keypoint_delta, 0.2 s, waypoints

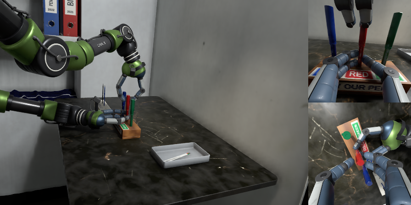R -76 271 934, -11 99 -6, -99 -12 -11, 21, tips 0 -20 145, 12 18 146, -12 18 146. L -83 347 928, 92 0 40, 40 1 -92, 4, tips 0 12 145, 12 -9 146, -12 -9 146. Base. Camera 1161, 3 29 96, 100 -9 0

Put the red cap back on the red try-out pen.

R499464499501499500501500500t500501500i500500500m500500500 L499504500499501504503501495t500486493i500514494m500514494 B500500500
